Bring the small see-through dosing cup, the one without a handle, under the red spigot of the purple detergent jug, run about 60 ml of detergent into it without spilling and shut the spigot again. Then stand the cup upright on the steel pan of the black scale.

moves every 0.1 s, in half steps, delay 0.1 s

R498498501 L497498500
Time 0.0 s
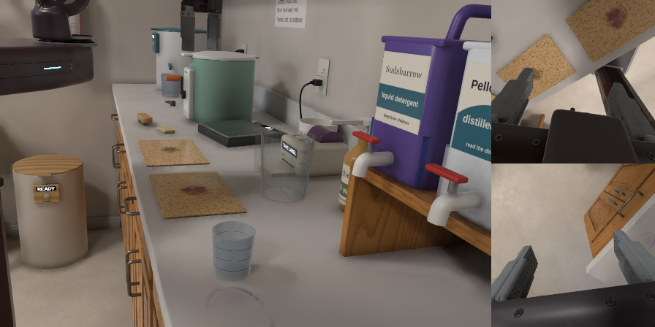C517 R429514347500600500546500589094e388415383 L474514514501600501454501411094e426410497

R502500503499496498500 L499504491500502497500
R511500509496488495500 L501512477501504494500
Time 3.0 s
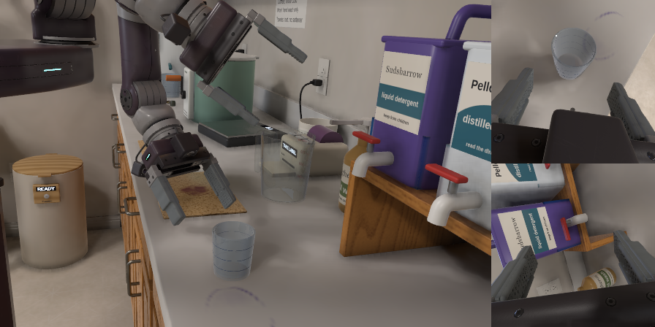C517 R514519399584553488446584490094e401459405 L488570407553566446429500430094e445465450

R511496509
hold
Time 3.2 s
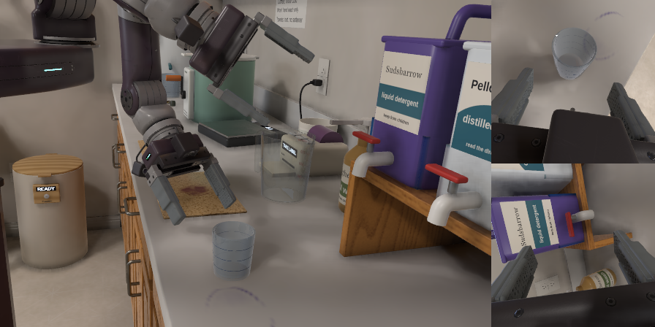C517 R517518400586549489449585484094e402462406 L488570408553566446429500430094e445465450

hold
R497496500499500498500
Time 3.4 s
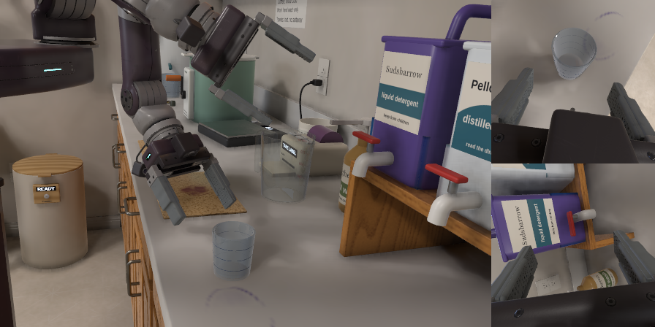C517 R517518400587549489450585485094e402463406 L488570407553566446429500430094e445465450

hold
hold
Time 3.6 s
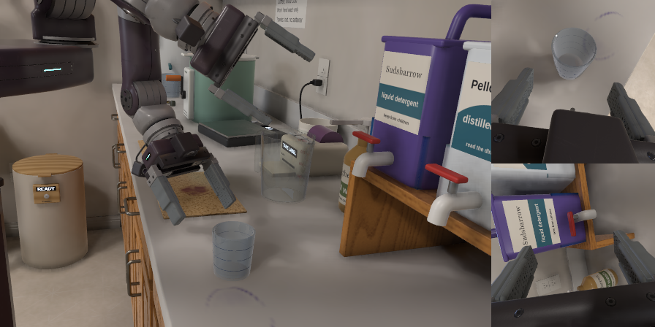C517 R517518400587548489450585484094e402463406 L488570407553566446429500430094e445465450

L498496501
hold
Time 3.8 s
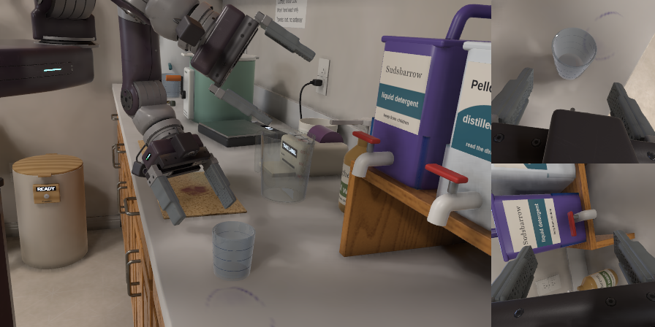C517 R517518400587548489450585484094e402463406 L488570408553566446429500430094e445465450

R497498500
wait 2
R497498500500500500460 L509508491498498497500
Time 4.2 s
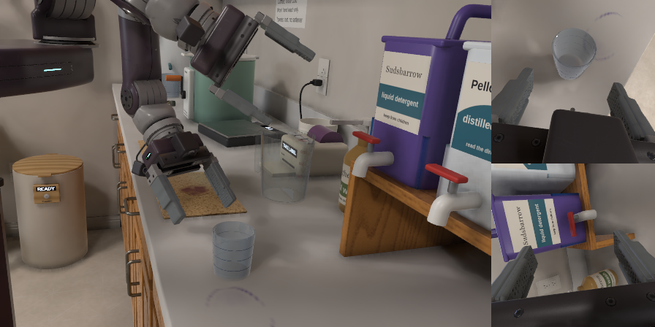C517 R517518400587548489450585484094e402463406 L488570408553566446429500430094e445465450

R497498500500500500460 L524520478495498494500
R498498501500500500460 L540532464490500490500
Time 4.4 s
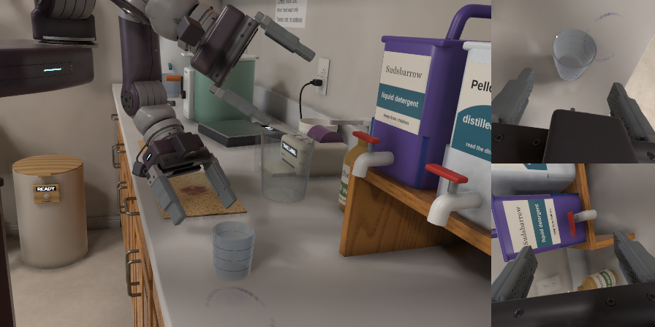C517 R517518400587548489450585484086e402463406 L488571407554565446429500429094e446466450

R498500501500500500476 L551542454488500487500
L549542455489498488500
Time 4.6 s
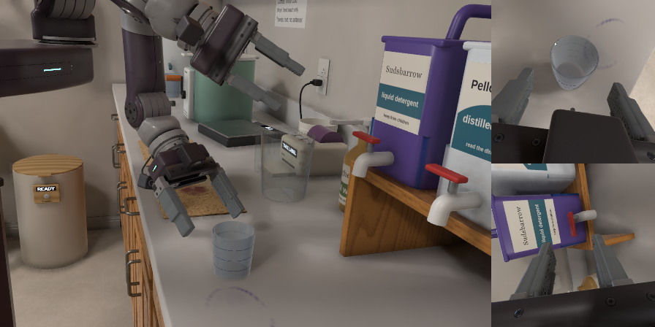C517 R517518400587548489450585484033e402463406 L494576402557560444429500429094e449477447

L540532464493498493482
L527520476
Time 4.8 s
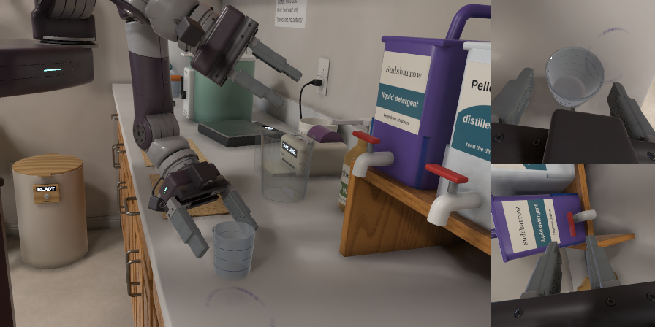C517 R517518400587549489450585484032e402463406 L499579398559557442430500429094e450481446

L514510485499500498500
L504504495
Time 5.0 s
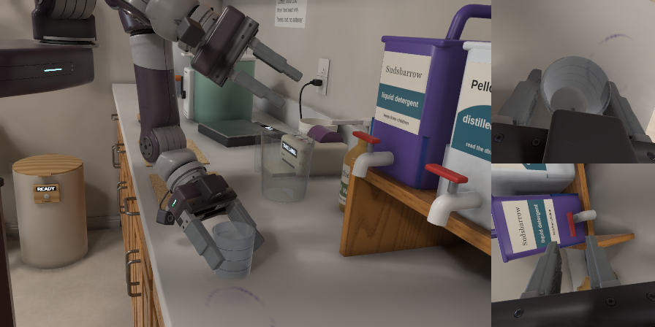C517 R517518400587548489450585484032e402463406 L502582394560555442430500429076e451486445

hold
hold
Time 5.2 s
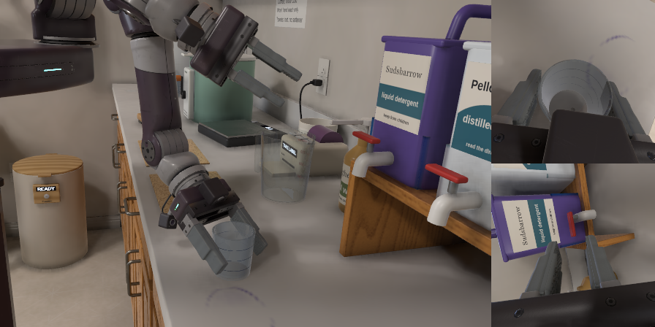C517 R517518400587548489450585484032e402463406 L503583394560555442430500428076e451486445

hold
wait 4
R496496501
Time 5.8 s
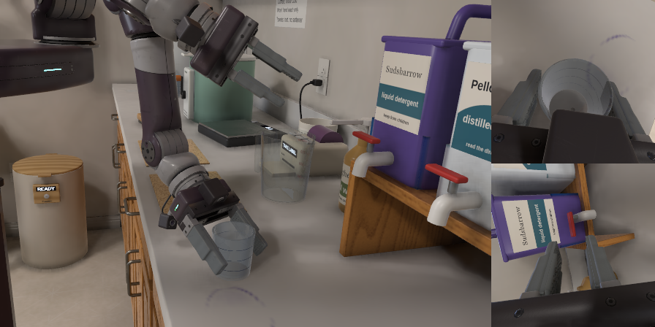C517 R517518400587548489450585484032e402463406 L503583394560555442430500429076e451486445

hold
hold
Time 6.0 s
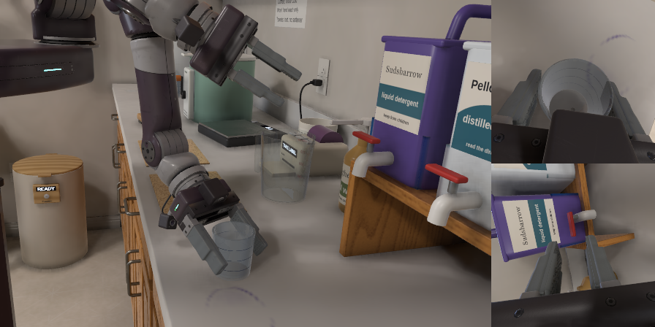C517 R516518400587549489450585484032e402463406 L503583394560555442430500429076e451486445

hold
L497498500500500500495
hold
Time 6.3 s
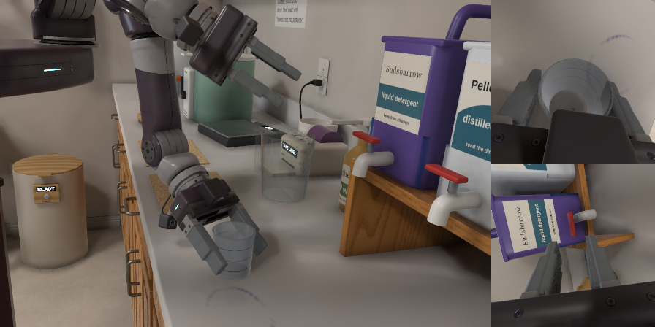C517 R516518400587548489450585484032e402463406 L503583394560555442430500428074e451486445

L498498501499500498495
hold
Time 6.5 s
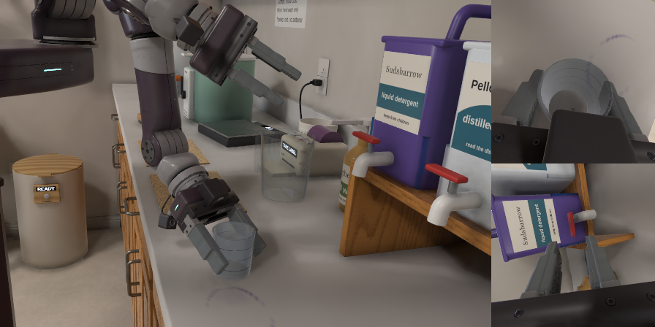C517 R517518400587548489450585484032e402463406 L503583394560555442430500428071e451486445

L498498501500500500495
hold
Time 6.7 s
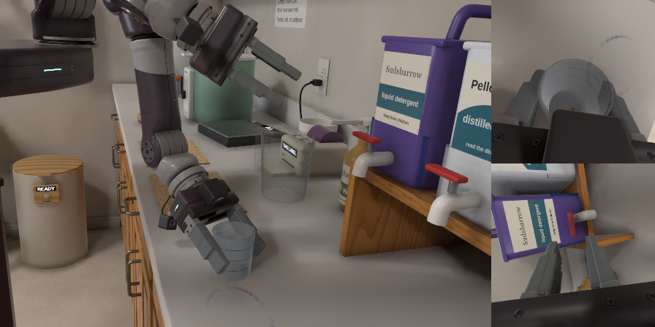C517 R516518400587548489450585484032e402463406 L503583394560554441430500428068e451486445

L498494501500500500495
L500490500500500500504
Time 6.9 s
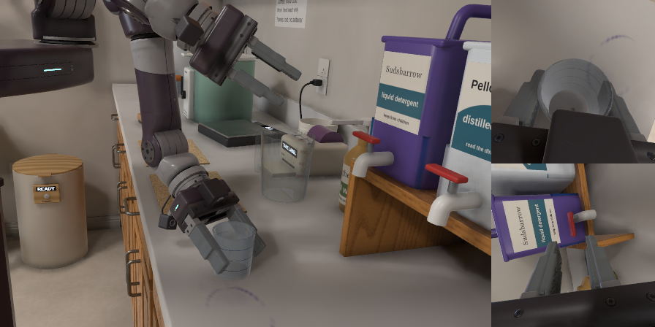C517 R516518400587548489450585484032e402463406 L503583394560554441430500428068e451486445

L508486501
L521482505500498500500
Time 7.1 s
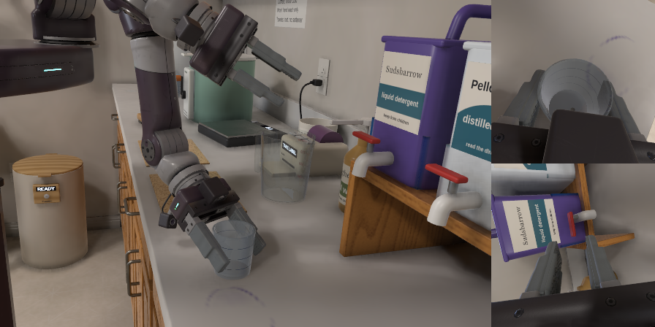C517 R517518400587548489450585484032e402463406 L503582394560555441430500429068e451485445

L543482508500494500500
L567486511500490500500
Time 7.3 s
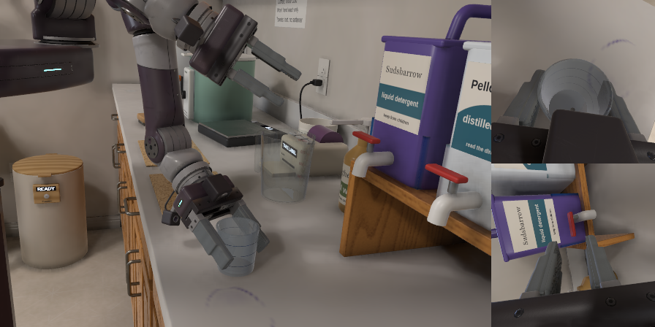C517 R516518400587548489450585484032e402463406 L505580394560555442430500428068e452484446

R502500503 L583490512500488500500
R510504503 L588494513500490500500
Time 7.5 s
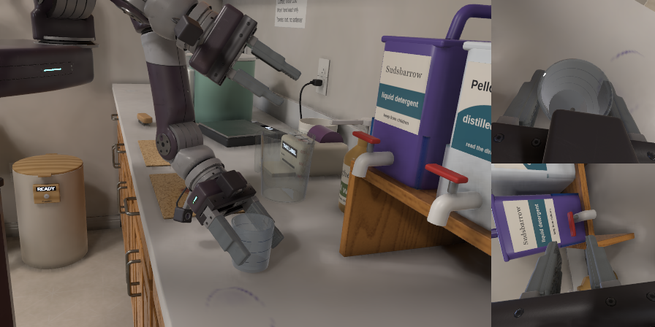C517 R516518400587548489450585484032e402463406 L514579395563555444434500425068e456485448

R522512506 L590496509500490500500
R535520512e545512504 L592498501500492500500e521516505
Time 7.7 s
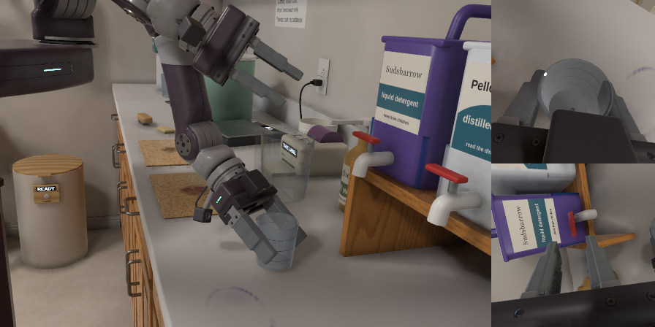C517 R518519401587549489450585484032e405464406 L524579397564555447436500423068e460488449

R547526513 L590500495500494497500
R551528515 L581502489500496497500
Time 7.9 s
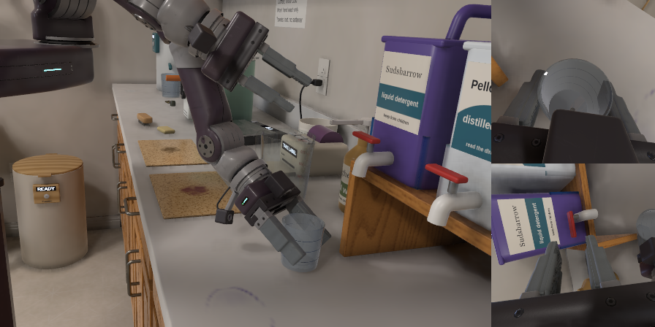C517 R522521402587548489450585484032e408465406 L532579396566555448438500421068e462490450

R551526515500500500500 L563500489
R549526517 L543498491500498500500
